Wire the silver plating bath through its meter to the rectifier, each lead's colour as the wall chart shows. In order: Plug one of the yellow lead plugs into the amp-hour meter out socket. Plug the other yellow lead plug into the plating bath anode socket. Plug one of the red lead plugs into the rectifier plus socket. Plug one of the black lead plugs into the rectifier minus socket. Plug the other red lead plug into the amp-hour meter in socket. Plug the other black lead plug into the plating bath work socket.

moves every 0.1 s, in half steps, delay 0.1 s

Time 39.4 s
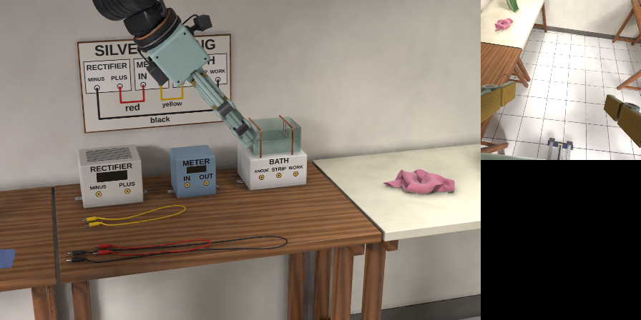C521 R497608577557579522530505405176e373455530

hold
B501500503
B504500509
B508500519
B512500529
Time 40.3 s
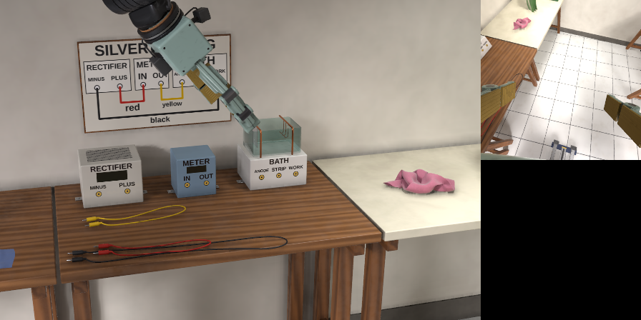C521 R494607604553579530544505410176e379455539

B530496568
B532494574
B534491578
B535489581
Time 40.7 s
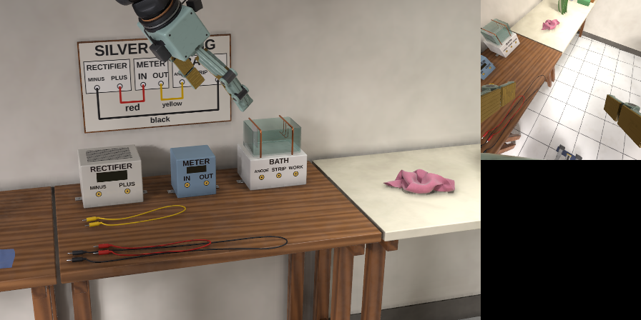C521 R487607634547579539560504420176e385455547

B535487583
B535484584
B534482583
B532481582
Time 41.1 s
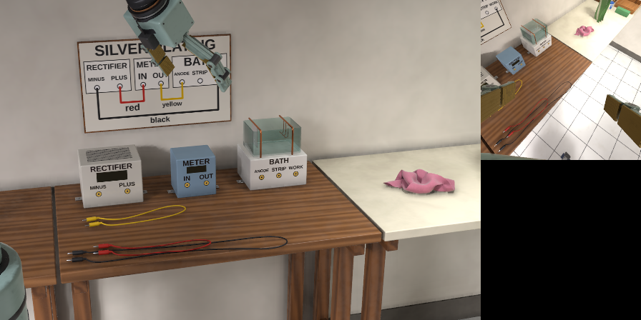C521 R469607671535579550579504439176e394455561

B530480580
B527479577
B524478572
B520479566
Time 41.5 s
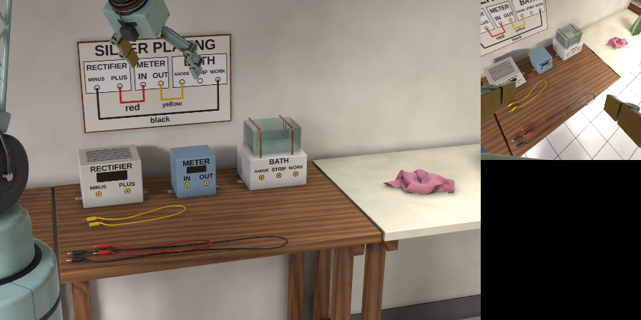C521 R450607692524579556590504456176e398455568

B517481559
B514484552
B511486544
B508488535
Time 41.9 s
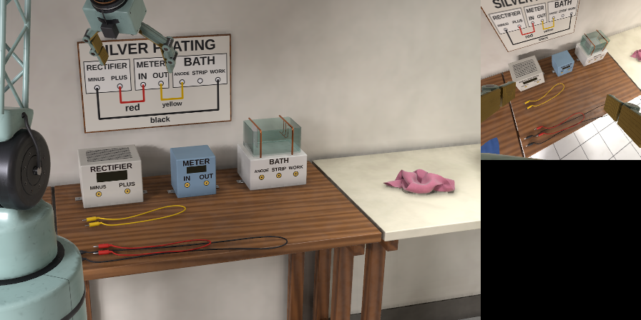C521 R429607705513579559596504473176e402455574

B506491526
B504495516
B501498507
hold
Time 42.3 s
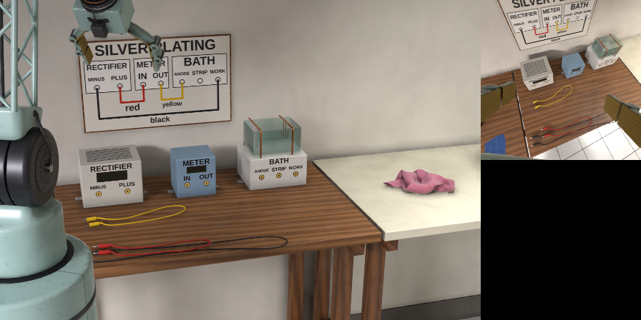C521 R423608707510579560598504479176e402455576

hold
hold
hold
hold
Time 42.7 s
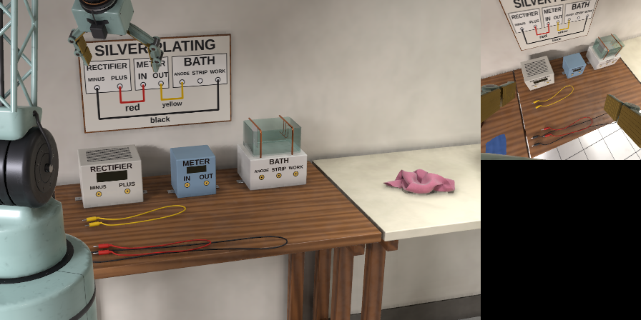C521 R423608707509579561598505479176e402455576

hold
hold
hold
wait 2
R500504500
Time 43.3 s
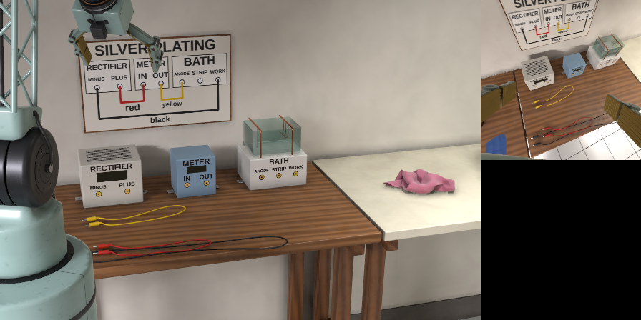C521 R423608707509579561598505479176e402455576

R500512500e500512500
R500524500e500524498
R500532500e500536498
R500538500e500540498
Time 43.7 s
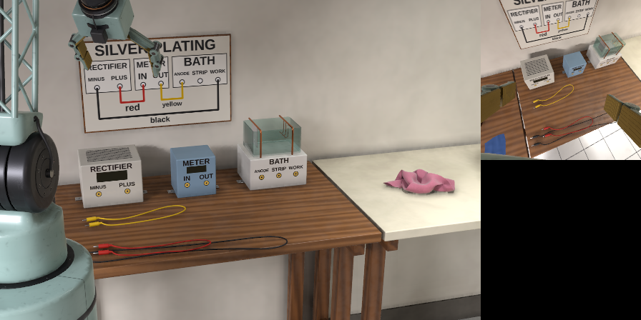C521 R423612707509579561598505479176e403457576

R500546500e500544502
R500554500e503546508
R500552500e503546508
R500548500e500544504
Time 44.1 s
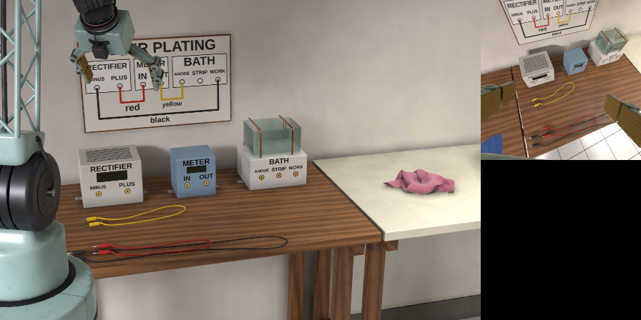C521 R423622707509579561598505479176e403466577

R500546500e500544502
R500546500e500544500
R500546500e500544500
R500540498e500542498
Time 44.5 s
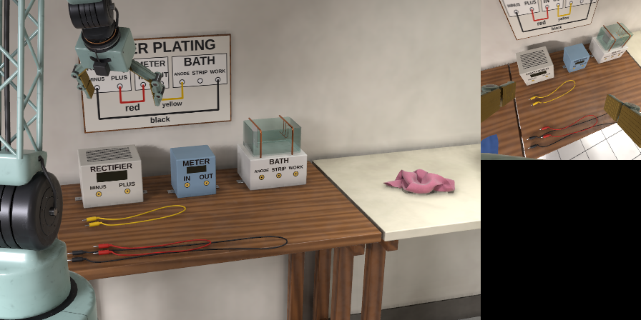C521 R423632707509579561598505479176e403476578

R500538500e500540496
R500540500e500542500
R498542500e500542500
R500540500e500542498
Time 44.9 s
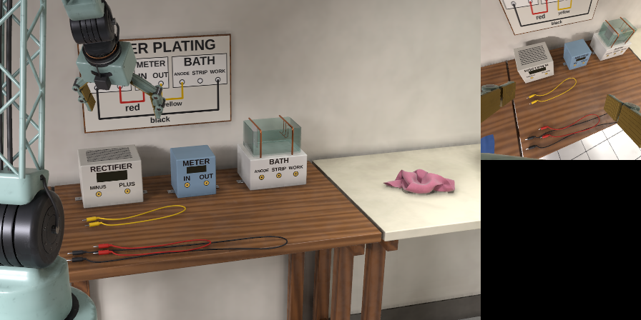C521 R423640707509579561598505479176e403485577

R500542500e500542500
R500542500e500542500
R500544500e500542500
R500542498e500542500
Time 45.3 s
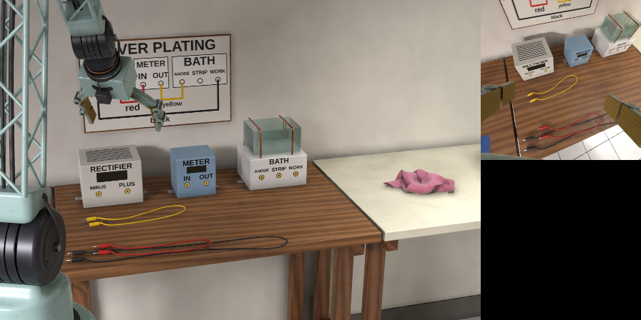C521 R423649707509579561598505479176e403494578

R500540500e500542498
R500542500e500542500
R500542500e500542500
R498544502e500542502
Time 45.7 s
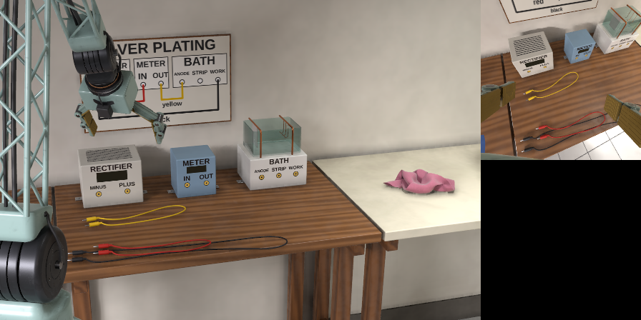C521 R423658707509579561598505479176e403503577

R500542500e500542500
R500542500e500542498
R500542500e500544498
R500540500e500544496
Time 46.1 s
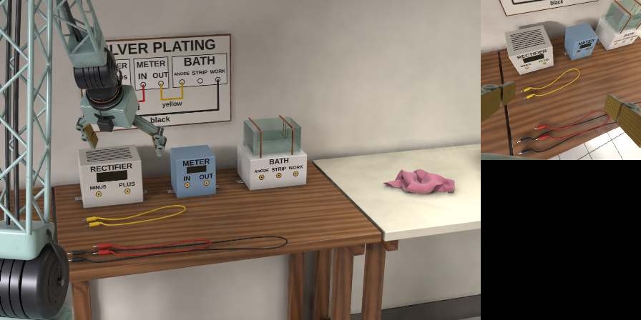C521 R423668707509579561598505479176e403514578

R500534500e499542492
R500526500e499534490
R500516500e499522494
R500508500
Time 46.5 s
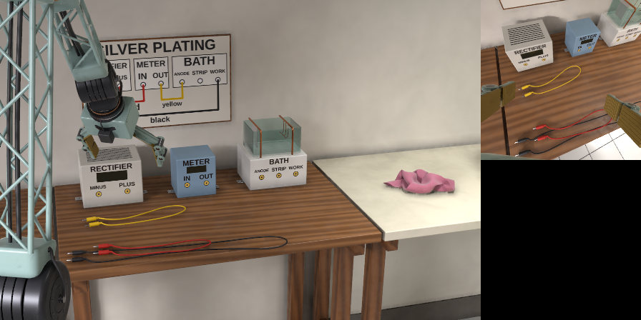C521 R423674707509579561598505479176e402521576

hold
hold
hold
R501506506502494498460
R498512514503484496460
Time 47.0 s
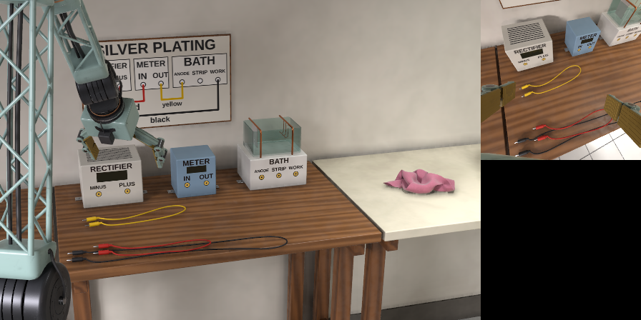C521 R423674707509579561598505479176e403521577

R493522527507474495460
R490526531507468495460
R490530535510462497460
R488534538510462499460
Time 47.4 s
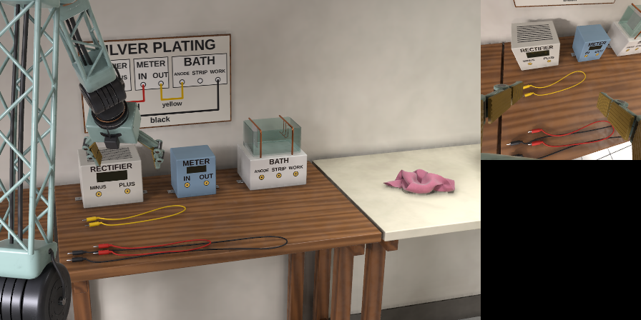C521 R421678712503576565600501495146e405523583

R490530533510464501460
R490530533510464501460
R490530533508464503460
R490530535509462505460
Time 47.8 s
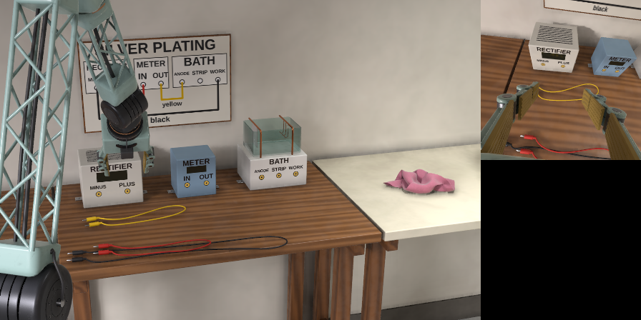C521 R419684719485572568598499522088e413528595

R492528533509462505460
R492528531509464507467
R489528529507464507500
R491528529507464507500
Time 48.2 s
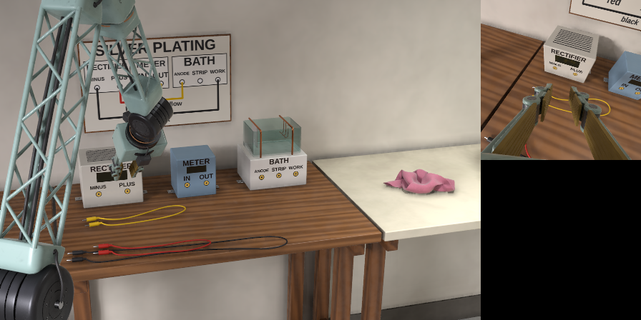C521 R416691726466568564588500547031e423535609

R491526529507462507500
R491526527507462507500
R491528527507464507500
R489526524507464507500
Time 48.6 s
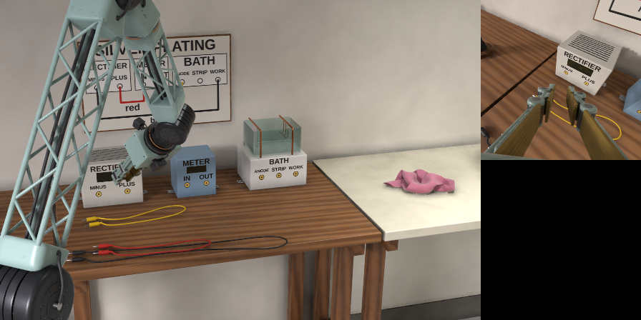C521 R414696732447565555572501569026e433545623

R489526524507464505500
R491526523504462503500
R490526521504462503500
R490526521504464502500
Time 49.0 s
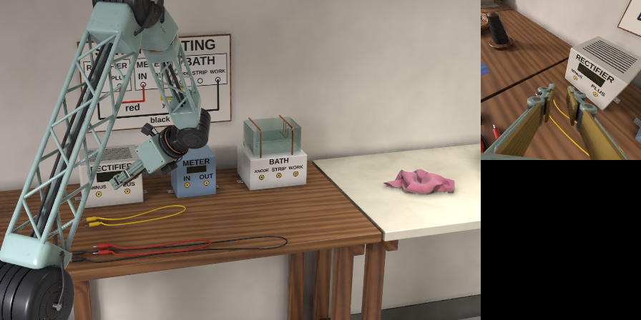C521 R412702737432561540551500586026e440557636

R490524519504464502500
R490524519504464500500
R490528517504464500500
R486524516504464498500
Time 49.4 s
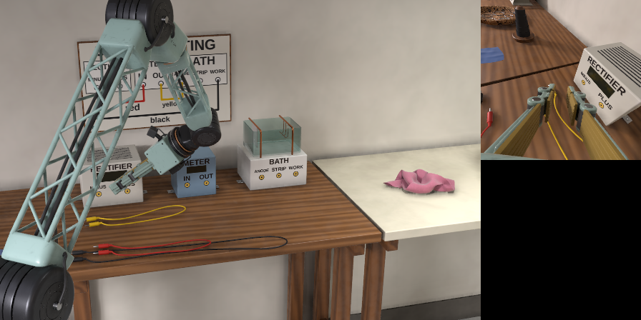C521 R410707741423561521525498597026e443569649

R488526516502464496500
R488526514502464496500
R488526514502464496500
R488526514499466494500
